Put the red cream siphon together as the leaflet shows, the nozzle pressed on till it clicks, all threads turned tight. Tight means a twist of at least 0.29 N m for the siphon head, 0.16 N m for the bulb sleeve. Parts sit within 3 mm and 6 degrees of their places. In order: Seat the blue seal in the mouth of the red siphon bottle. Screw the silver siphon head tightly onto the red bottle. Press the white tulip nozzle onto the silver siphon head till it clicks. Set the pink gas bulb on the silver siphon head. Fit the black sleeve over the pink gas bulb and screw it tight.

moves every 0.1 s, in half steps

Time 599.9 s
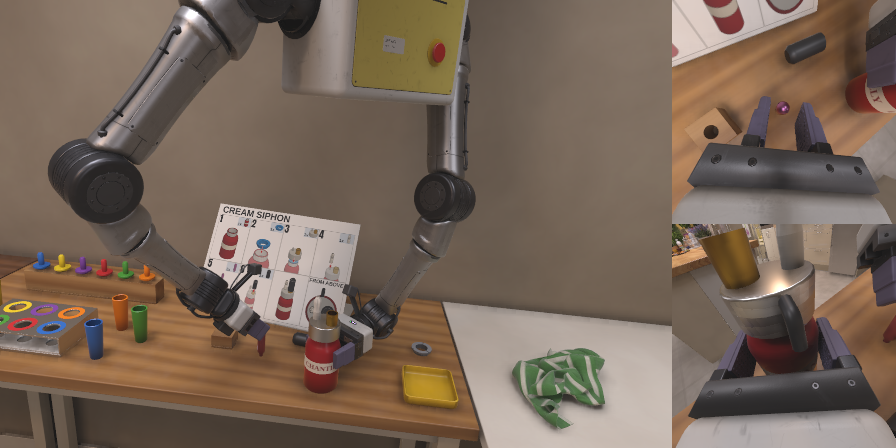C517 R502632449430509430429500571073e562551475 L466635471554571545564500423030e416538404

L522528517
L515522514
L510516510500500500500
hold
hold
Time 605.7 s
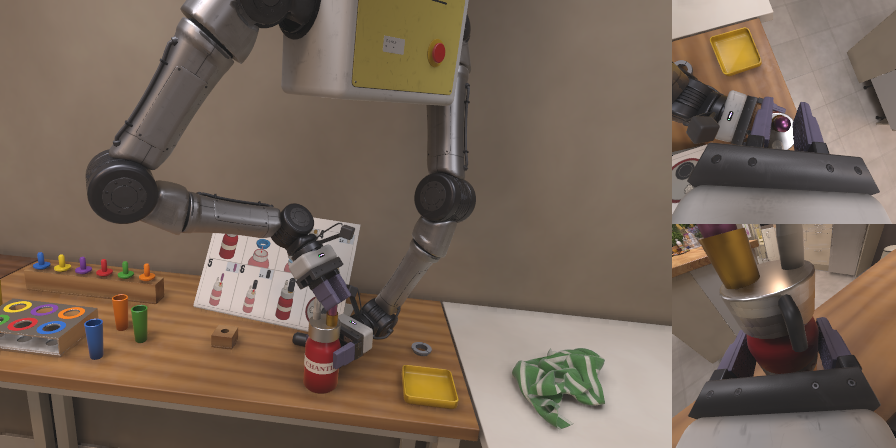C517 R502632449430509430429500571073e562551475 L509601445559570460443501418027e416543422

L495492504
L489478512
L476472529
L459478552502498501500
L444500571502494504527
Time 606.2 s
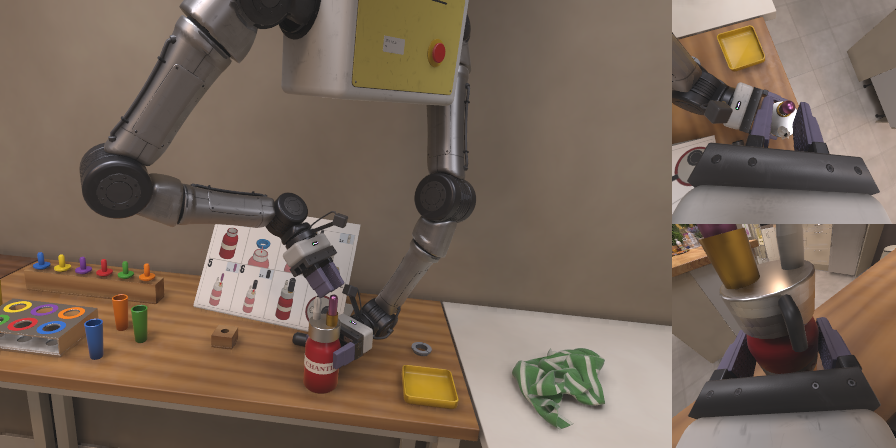C517 R502632449429509430429500571073e562551475 L504597452559571461443501418027e412541425

L439528584501488508500
L438554589503482510500
L444572585504478511500
L451584576506476512500
L457592570506478512500
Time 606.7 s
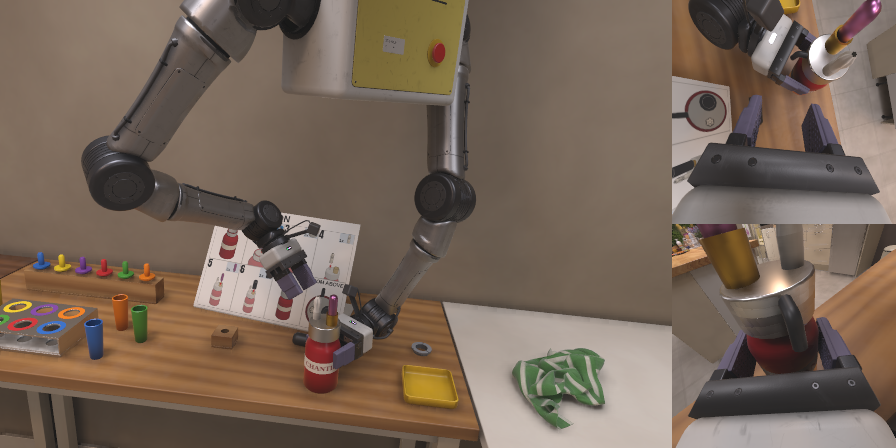C517 R502632449430509430429500571073e562551475 L488611474558577472458499409054e411541433

L464592558504480511500
L474588548504482508500
L484576535505484506500
L494564525504488505500
L499550514502492504500
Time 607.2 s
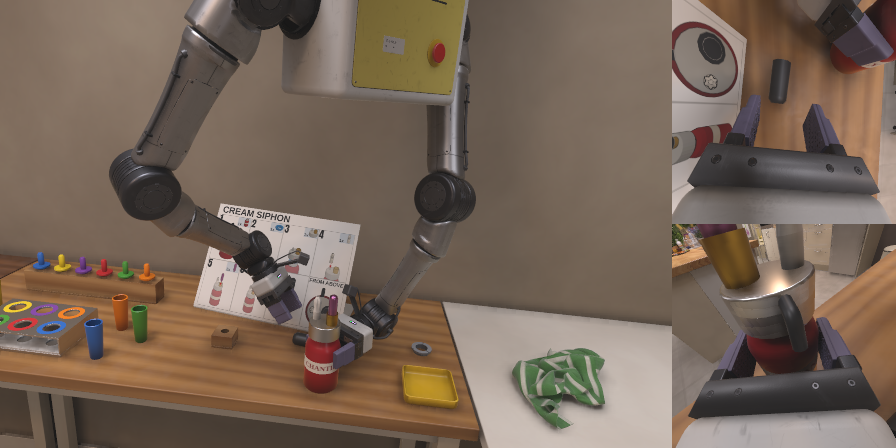C517 R502632449430509430429500571073e562551475 L482633486556581484473500404054e420547439

L504534508
L504520501
hold
hold
hold
hold
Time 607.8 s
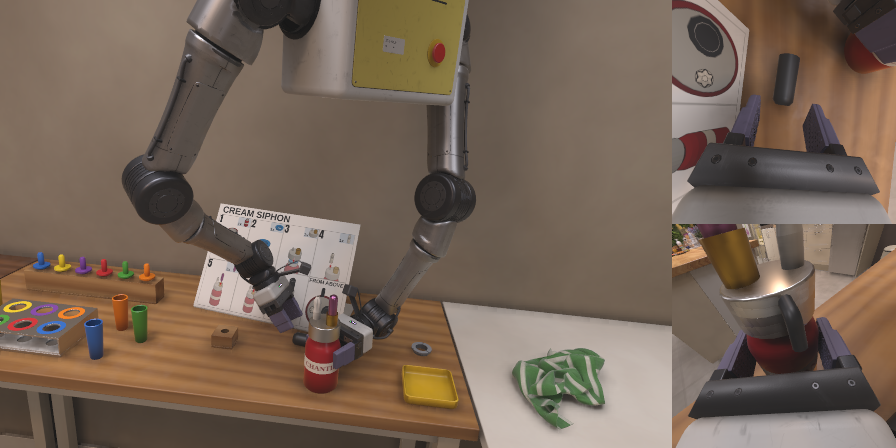C517 R502632449430509430429500571073e562551475 L483638487556582485474500403054e423548441

L507508498502500501490
L516518495
L523526492
L526530492
L526530492
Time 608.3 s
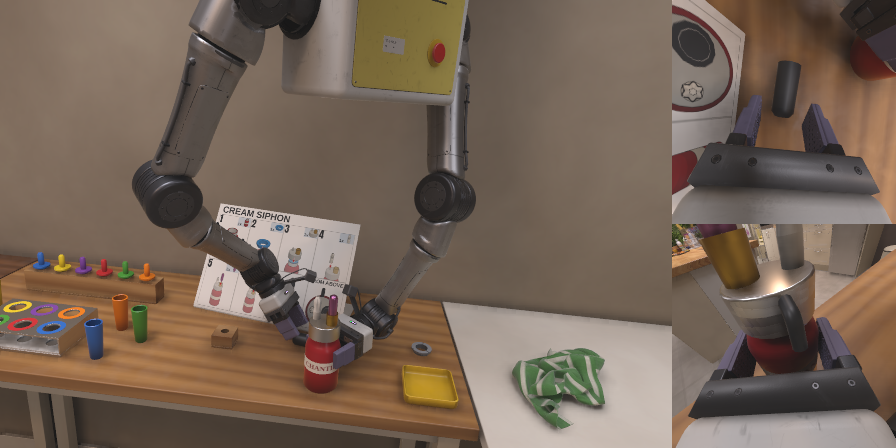C517 R502632449430509430429500571073e562551475 L487643486555582486474500403047e428551442

L523526492
L516520495
L512516497
L507508498
hold
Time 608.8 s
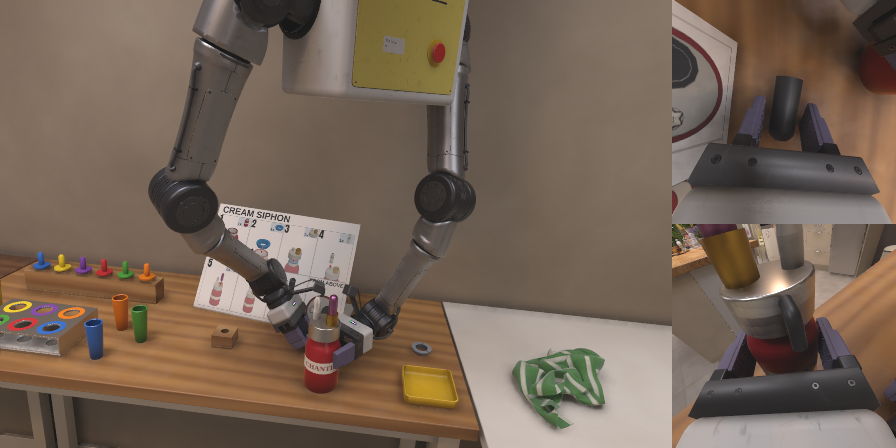C517 R502632449429509430429500571073e562551475 L492649484555582486474500403044e434553443

hold
hold
L499500502500500500475
hold
hold
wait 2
